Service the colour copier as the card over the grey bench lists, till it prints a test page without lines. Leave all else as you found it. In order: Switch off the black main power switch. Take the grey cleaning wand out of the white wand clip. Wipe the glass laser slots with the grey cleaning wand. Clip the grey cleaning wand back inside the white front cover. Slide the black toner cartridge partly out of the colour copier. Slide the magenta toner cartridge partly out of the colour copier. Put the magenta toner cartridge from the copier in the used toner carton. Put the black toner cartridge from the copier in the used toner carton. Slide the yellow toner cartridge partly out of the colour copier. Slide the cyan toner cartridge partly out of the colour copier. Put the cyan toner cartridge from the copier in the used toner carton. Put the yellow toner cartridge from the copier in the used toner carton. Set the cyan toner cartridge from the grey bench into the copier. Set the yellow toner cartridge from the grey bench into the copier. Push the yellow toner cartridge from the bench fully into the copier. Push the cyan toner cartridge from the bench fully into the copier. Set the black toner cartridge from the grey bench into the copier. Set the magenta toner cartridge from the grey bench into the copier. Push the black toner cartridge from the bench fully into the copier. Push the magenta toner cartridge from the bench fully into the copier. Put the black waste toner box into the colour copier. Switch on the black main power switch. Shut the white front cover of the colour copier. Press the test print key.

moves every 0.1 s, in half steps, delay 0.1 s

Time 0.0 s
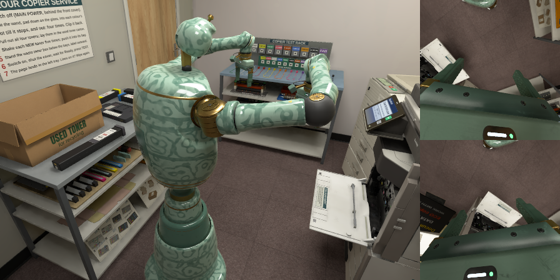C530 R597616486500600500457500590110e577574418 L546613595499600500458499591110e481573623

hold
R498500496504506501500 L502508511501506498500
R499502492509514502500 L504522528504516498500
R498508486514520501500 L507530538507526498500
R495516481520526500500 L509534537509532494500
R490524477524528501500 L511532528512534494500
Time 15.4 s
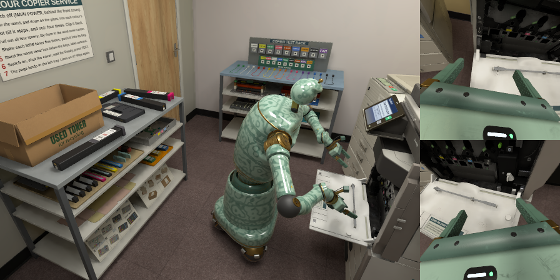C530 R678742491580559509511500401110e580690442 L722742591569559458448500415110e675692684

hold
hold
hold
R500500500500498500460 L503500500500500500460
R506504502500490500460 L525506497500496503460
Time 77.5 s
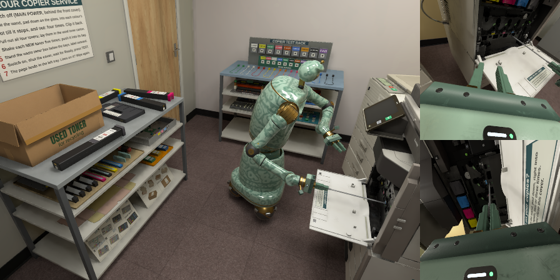C530 R674756546592502460498600501004e569726604 L725739619541535416410499456028e734702729

R476502512
R489500504
hold
hold
R516502492
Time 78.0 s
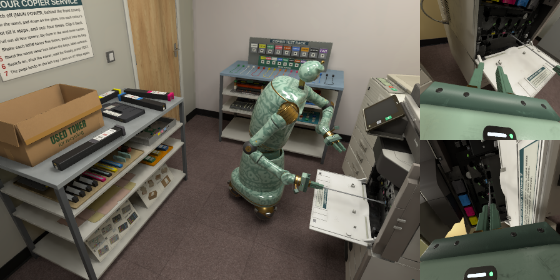C530 R669756548592502460498600501004e565723607 L725739619541535416410499456028e734703729

R534502485
R542502481
R541504483
R539504482
R539502482
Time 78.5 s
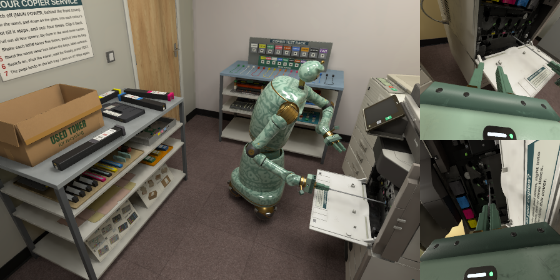C530 R677756545591502460498600501004e571727603 L725739619541535416410499456028e734703729

R539502482
R541504483
R541504483
R539504482
R539502482
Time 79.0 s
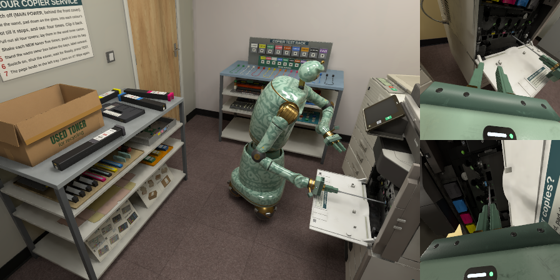C530 R689756539591502460498600501004e580732597 L725739619541535416410499456028e734703729

R541502483
R541504483
R539504482
R539504482
R539502482
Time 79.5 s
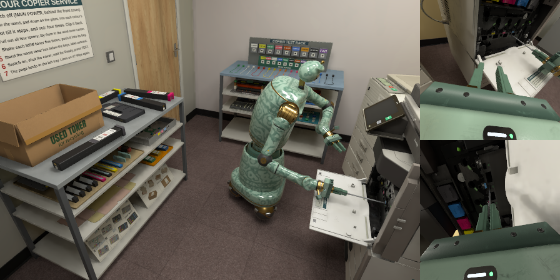C530 R700756535591502460498600501004e589736591 L725739619541535416410499456028e734703729

R539502482
R541502483
R541504483
R539504482
R539504482
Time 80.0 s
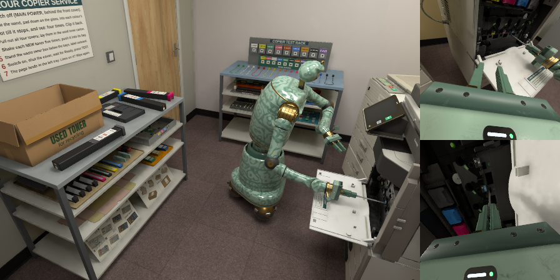C530 R711756530591502460498600501004e599738586 L725739619541535416410499456028e734703729

R541504483
R541504483
R539504482
R539502482
R541502483
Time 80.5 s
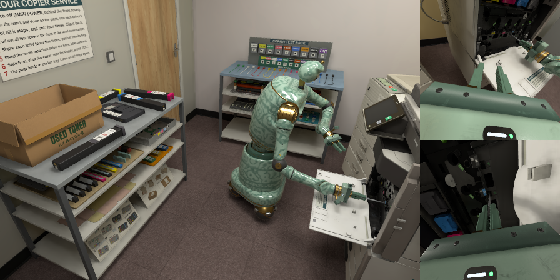C530 R722756525591502460498600501004e611738581 L725739619541535416410499456028e734703729

R541504483
R539504482
R540504480
R542504481
R542504481
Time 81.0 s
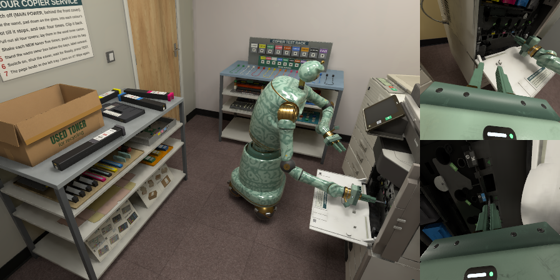C530 R733756520591502460498600501004e622736577 L725739619541535416410499456028e734703729

R538502483
R523502490
hold
hold
hold
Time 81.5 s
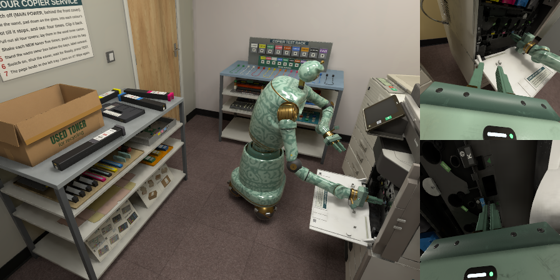C530 R739756517592502460498600501004e630734574 L725739619541535416410499456028e734703729

R485504506
R464504515
R454504521
R455502519
R457504517
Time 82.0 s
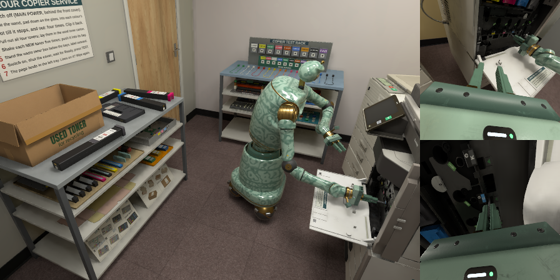C530 R733756520591502459498600501004e623736577 L725739619541535416410499456028e734703729

R458504519
R460504520
R458504519
R458504519
R458504519
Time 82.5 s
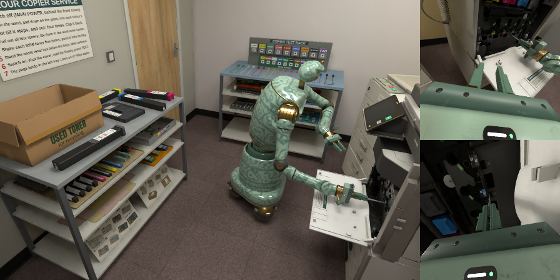C530 R722756525591502459498600501004e612738581 L725739619541535416410499456028e734703729

R458504519
R457502520
R455502519
R457504517
R458504519
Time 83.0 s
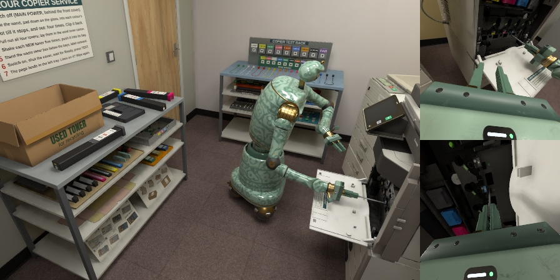C530 R710756530591502459498600501004e600738586 L725739619541535416410499456028e734703729

R458504519
R458502519
R458502519
R457502520
R455504519
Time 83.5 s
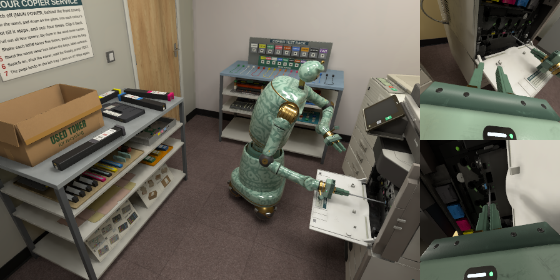C530 R700756534591502460498600501004e590736591 L725739619541535416410499456028e734703729

R458504519
R458502519
R457502520
R455502519
R457502517e456474505
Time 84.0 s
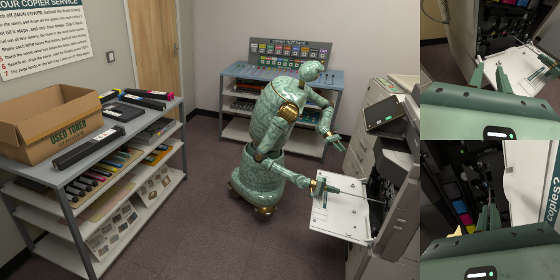C530 R689756540591502460498600501004e581733597 L725739619541535416410499456028e734703729

R458502519e458474506
R458502519e462476511
R458504519e464476515
R458502519e464476515
R458502519e464474515
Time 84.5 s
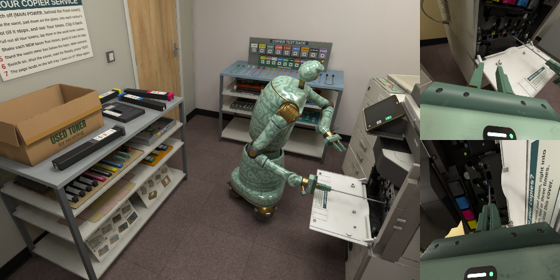C530 R678756544591502460498600501004e572728602 L725739619541535416410499456028e734702729

R457502517e467474517
R459502517
R474502511
R489502504
R497502500502500504500
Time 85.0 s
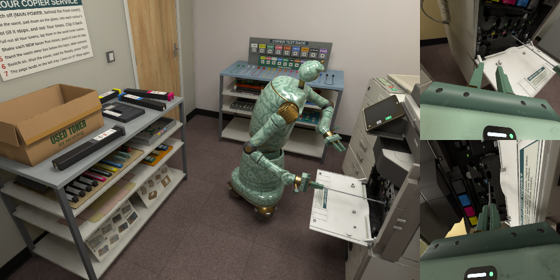C530 R669756548592502460498600501004e566723607 L725739619541535416410499456028e734702729

hold
hold
R516502492502500507500
R534502485
R542504481
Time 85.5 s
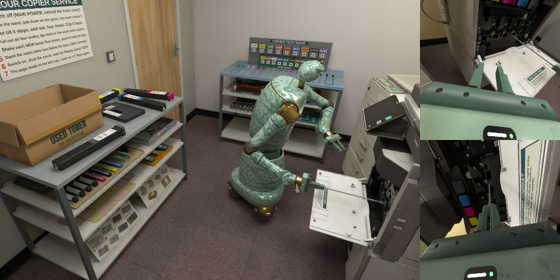C530 R672756547592502460498600501004e566724606 L725739619541535416410499456028e734702729

R541504483
R541502483
R539502482
R539504482
R541504483502500507500
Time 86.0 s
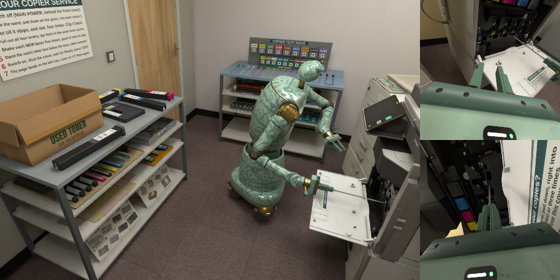C530 R683756542592502460498600501004e574729600 L725739619541535416410499456028e734702729

R541504483
R539504482
R539504482
R541504483
R541504483
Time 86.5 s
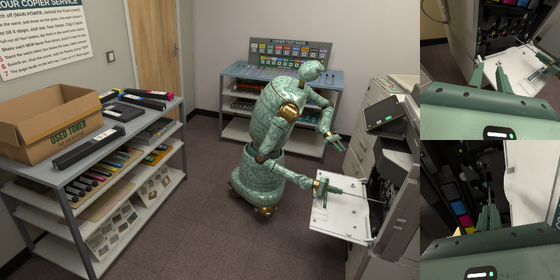C530 R694756537591502460498600501004e583734595 L725739619541535416410499456028e734702729

R539504482
R539502482
R539504482
R540504480
R541504483
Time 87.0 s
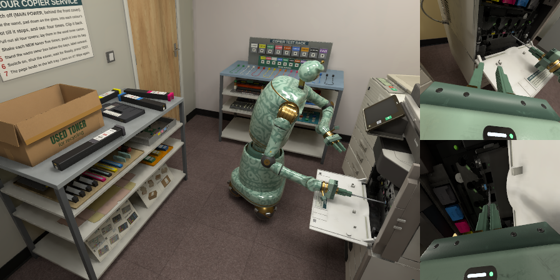C530 R705756532591502460498600501004e593736589 L725739619541535416410499456028e734702729

R541504483
R539504482
R539504482
R539504482
R541502483
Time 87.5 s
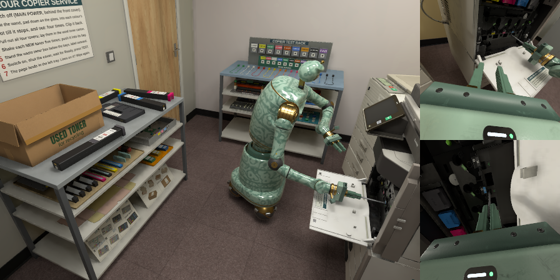C530 R716756527591502460498600501004e604738584 L725739619541535416410499456028e734702729

R541504483
R539504482
R540504480
R541504483
R541504483
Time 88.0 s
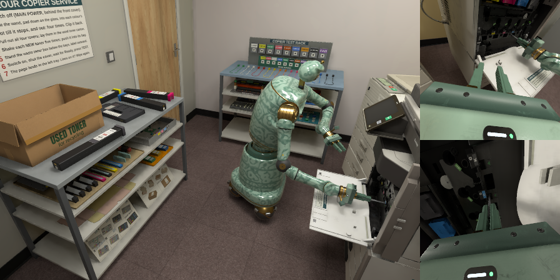C530 R727756522591502460498600501004e615737579 L725739619541535416410499456028e734702729

R542504481
R542504481
R539504482
R536504482
R524504488
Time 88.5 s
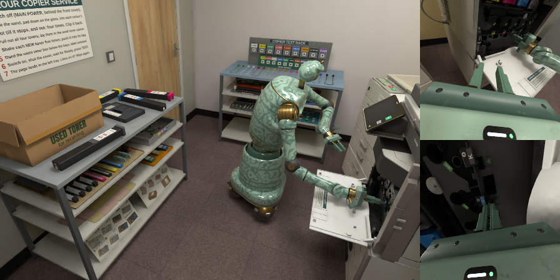C530 R738756517591502460498600501004e627735575 L725739619541535416410499456028e734702729

hold
hold
hold
R485502506
R465502516
R454504521
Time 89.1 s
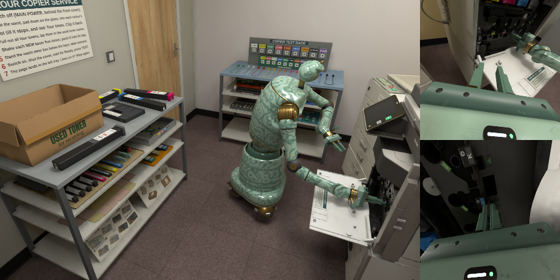C530 R738756517591502460498600501004e629734575 L725739619541535416410499456028e734702729

R455504519
R458504519
R458504519
R458504519
R458504519
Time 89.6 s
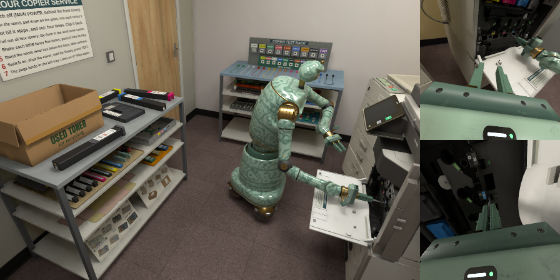C530 R727756522591502459498600501004e616737579 L725739619541535416410499456028e734702729

R457504520
R458504519
R458504519
R458504519
R458504519
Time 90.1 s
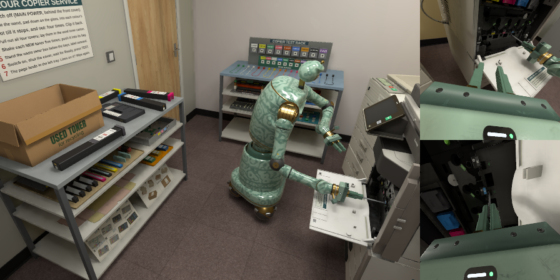C530 R716756527591502459498600501004e605738584 L725739619541535416410499456028e734702729

R458502519
R457504520
R458504519
R457504517
R455504519
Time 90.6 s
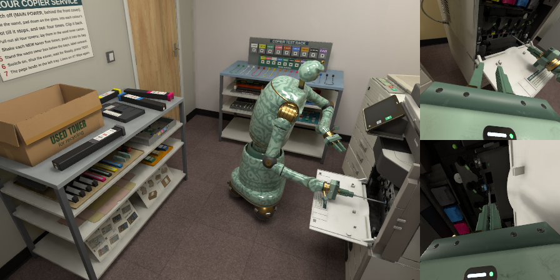C530 R705756532591502459498600501004e595737589 L725739619541535416410499456028e734702729

R458502519
R458502519
R458504519
R458504519
R458502519
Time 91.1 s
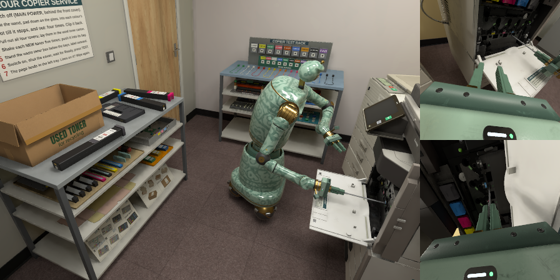C530 R694756537591502460498600500004e585734595 L725739619541535416410499456028e734702729

R457502517
R455502519e455476506
R458502519
R458504519
R458502519
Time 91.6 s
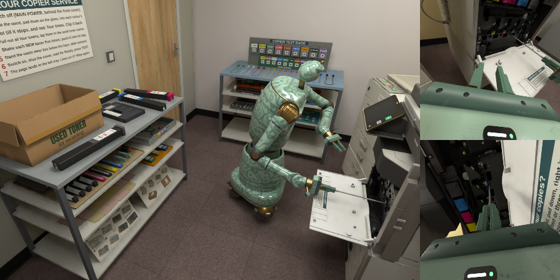C530 R683756542591502460498600501004e575730600 L725739619541535416410499456028e734703729

R457502520
R458504519
R458502519
R459502517504500505500
R474502511
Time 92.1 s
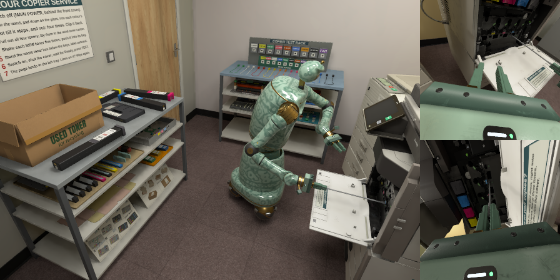C530 R672756547592502460498600500004e568725605 L725739619541535416410499456028e734703729

R489502504
hold
hold
R516502492
R535502484502500507500
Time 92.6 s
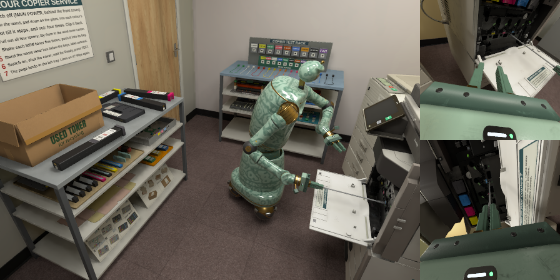C530 R669756548592502460498600501004e565723607 L725739619541535416410499456028e734703729

R542502481
R541504483
R541504483
R541502483
R539502482
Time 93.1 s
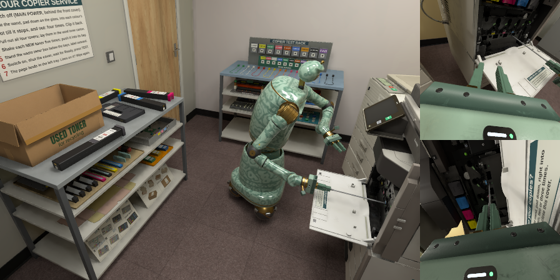C530 R680756544591502460498600501004e573728602 L725739619541535416410499456028e734703729

R539504482
R542504481
R539504482
R539502482
R541504483
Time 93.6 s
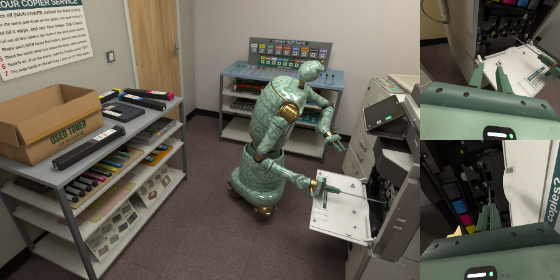C530 R691756538591502460498600501004e582733596 L725739619541535416410499456028e734703729

R541504483
R538504483
R539502482
R539502482
R539504482
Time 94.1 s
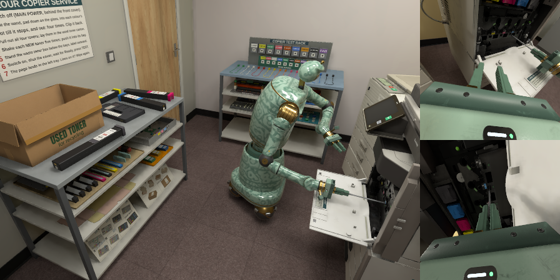C530 R702756534591502460498600501004e591736590 L725739619541535416410499456028e734703729

R541504483
R541504483
R539502482
R539504482
R541504483
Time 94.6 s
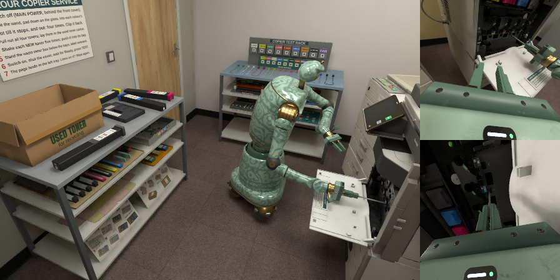C530 R713756529591502460498600501004e602738585 L725739619541535416410499456028e734703729

R541504483
R539502482
R540504480
R540504480
R541504483
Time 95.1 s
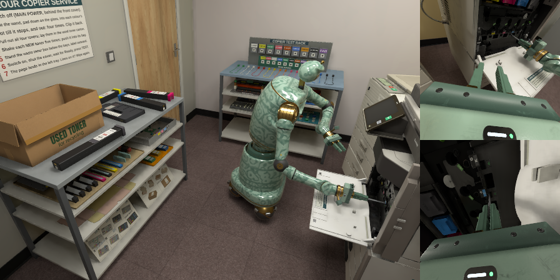C530 R724756524591502460498600501004e613738580 L725739619541535416410499456028e734703729

R541502483
R541502483
R539504482
R539504482
R538504483
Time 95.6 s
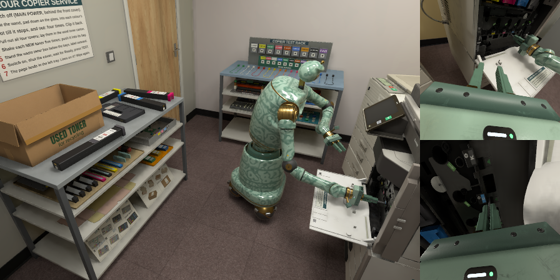C530 R735756519591502460499600501004e625736576 L725739619541535416410499456028e734703729

R523504490
R508504496
hold
hold
R485502506
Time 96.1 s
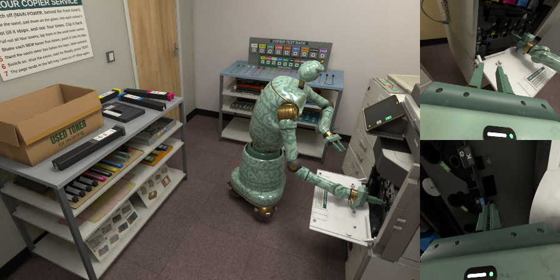C530 R739756517591502460498600501004e630734574 L725739619541535416410499456028e734703729

R464502515
R454504521
R455504519502498507500
R458504519
R458504519
